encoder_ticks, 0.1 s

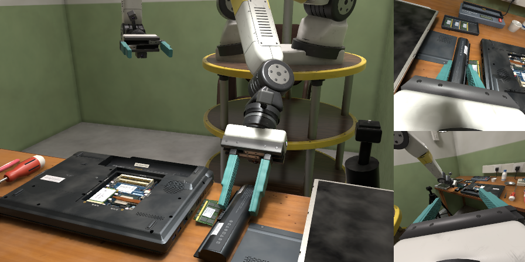R joints 68 36 -1 132 70 81 0, 414 -321 213, 75 65 -14, 66 -75 6, 110. L joints -35 76 -44 90 156 27 57, 836 60 24, 77 -4 -64, -5 -100 0, 42. Camera 1351 190 353, -87 -34 -35, -36 93 -3
2817,2463,2037,3550,2841,2965,2053,110,1651,2912,1544,3068,3827,2357,2701,42

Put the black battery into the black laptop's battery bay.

2818,2463,2037,3550,2840,2966,2053,110,1649,2899,1545,3076,3819,2354,2700,33
